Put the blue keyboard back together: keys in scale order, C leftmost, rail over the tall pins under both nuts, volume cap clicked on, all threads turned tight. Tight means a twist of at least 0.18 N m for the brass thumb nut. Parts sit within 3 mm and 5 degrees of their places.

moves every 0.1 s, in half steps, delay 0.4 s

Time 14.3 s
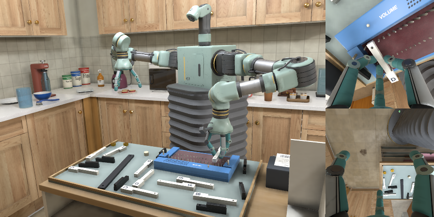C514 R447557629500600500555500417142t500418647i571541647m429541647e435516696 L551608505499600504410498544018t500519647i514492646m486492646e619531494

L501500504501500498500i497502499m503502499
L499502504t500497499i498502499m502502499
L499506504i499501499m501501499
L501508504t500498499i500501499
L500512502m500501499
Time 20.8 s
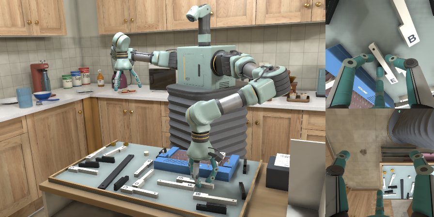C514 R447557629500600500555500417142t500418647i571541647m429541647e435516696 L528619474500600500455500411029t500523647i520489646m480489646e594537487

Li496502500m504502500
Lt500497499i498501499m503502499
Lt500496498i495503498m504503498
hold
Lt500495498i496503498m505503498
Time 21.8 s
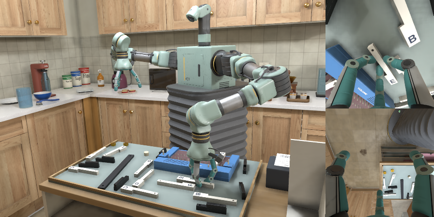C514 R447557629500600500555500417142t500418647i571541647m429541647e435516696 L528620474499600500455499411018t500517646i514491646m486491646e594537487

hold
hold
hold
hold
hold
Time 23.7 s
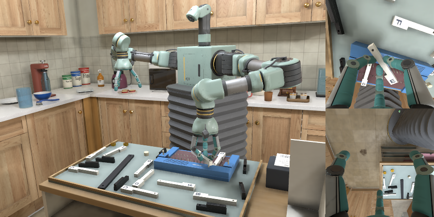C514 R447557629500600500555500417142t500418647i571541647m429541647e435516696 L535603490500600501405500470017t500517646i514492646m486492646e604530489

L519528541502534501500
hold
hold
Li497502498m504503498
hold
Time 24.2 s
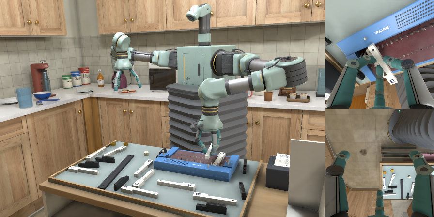C514 R447557629500600500555500417142t500418647i571541647m429541647e435516696 L542606506501600502407500538017t500517646i514492646m486492646e609530490

hold
L500498502502498500500
L500500500504496499500
L500504500
L500508500
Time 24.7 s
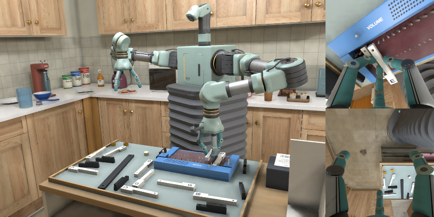C514 R447557629500600500555500417142t500418647i571541647m429541647e435516696 L543608509500600503410499544017t500517646i514491645m487491646e609531490

L500512502
L500512502
L500510502499500502500i499503499m502503498
L502508501497500503500
L503508503
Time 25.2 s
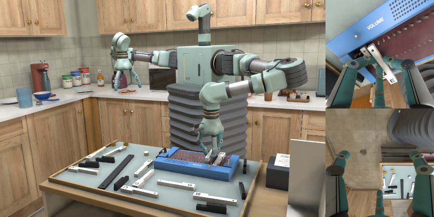C514 R447557629500600500555500417142t500418647i571541647m429541647e435516696 L543609509501600505409499542016t500517646i513491645m487491646e609531490

L503506503496502501500t500496498m501503499
L502504501t500499500i500501500m500501500
Lt500501500i501499500m499500500
Lt500502500i502499500m498499500
Lt500502500i502499500m498499500
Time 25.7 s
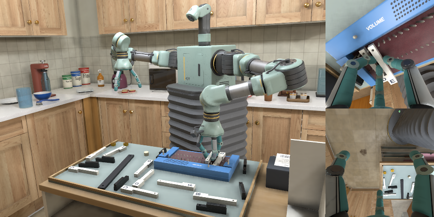C514 R447557629500600500555500417142t500418647i571541647m429541647e435516696 L543612509500600504409498542016t500517646i514491645m487491645e609532490

Li502499500m498499500
hold
Lt500501500i501500501m498499501
L502496501i502500501m498499501
Lt500501500m497500501
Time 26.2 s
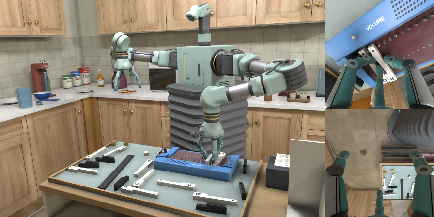C514 R447557629500600500555500417142t500418647i571541647m429541647e435516696 L543612509500600503410499543020t500520647i515490645m485490645e609532490

Lt500501500
Li501499501
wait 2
L495474497498502500500t500502500i502499500m498499500
L484450487499508502500
L456440464499532502500
L427448440500560502500
Re500500500 L409466424500584500500e412476479
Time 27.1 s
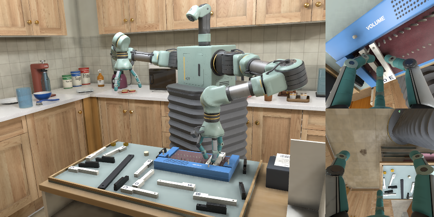C514 R447557629500600500555500417142t500418647i571541647m429541647e435516696 L544612509500600503410499543026t500521647i518489647m482490646e609532490

L402480422500598500500
L407492425498604500500
L412494427497608503500
L414496429497608503500
L413500427497608503500
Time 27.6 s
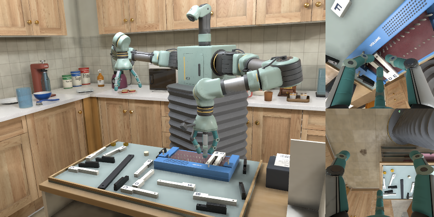C514 R447557629500600500555500417142t500418647i571541647m429541647e435516696 L534604500499600503424498565030t500523647i520488647m480489646e602529488

L411512424496606501500
L409526424496600501500
L430542441496578501500
L456552464498554500500
L484540485499528502500
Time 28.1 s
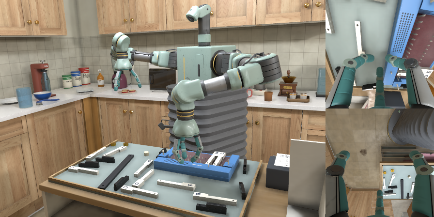C514 R447557629500600500555500417142t500418647i571541647m429541647e436515696 L515603484500600502489498599030t500523647i520488647m480489646e583525486

L497522497
hold
hold
hold
hold
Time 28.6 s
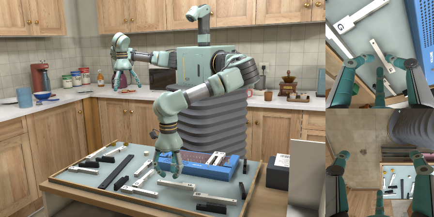C514 R446557629500600500555500417142t500418647i571541647m429541647e436515696 L502611473501600500539499592030t500523647i520488647m480489646e567528487

L500510502
L502520501
L504530501
L502530500
L502528500
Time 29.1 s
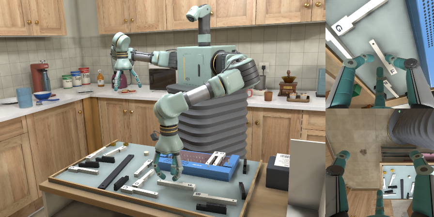C514 R447557629500600500555500417142t500418647i571541647m429541647e436515696 L502612473500600500541500591030t500523647i520488647m480489646e567529487

L502522501
L502512501
hold
hold
Lt500495500i496502500m503502500
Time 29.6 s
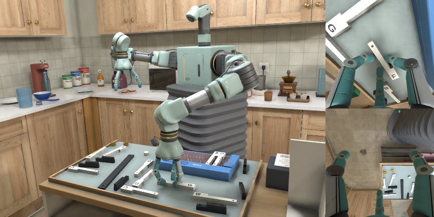C514 R447557629500600500555500417142t500418647i571541647m429541647e436515696 L502618473500600500541500591030t500523647i520488647m480489646e566532487

Li496503500m504502500
Lt500494500i496503500m504502500
Lt500499500i499501500m501500500
Lt500496498i495503498m505502498
Lt500495498i494503497m505503498
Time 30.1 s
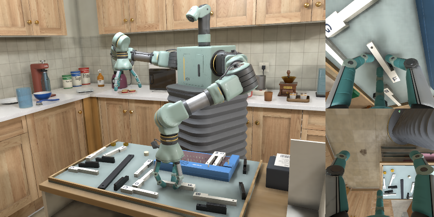C514 R447557629500600500555500417142t500418647i571541647m429541647e436515696 L502620473500600500541500591029t500523647i520488647m480489646e566533487

Li494504497m505503498
Li496503498
Li498503499
Lt500495498m502503499
hold
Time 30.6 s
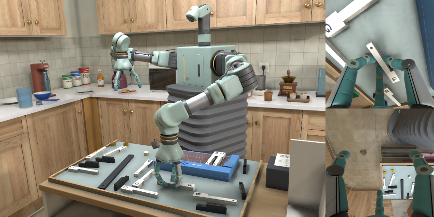C514 R447557629500600500555500417142t500418647i571541647m429541647e436515696 L502620473500600500541500591019t500518646i515491646m485491646e566533487

hold
hold
hold
hold
hold
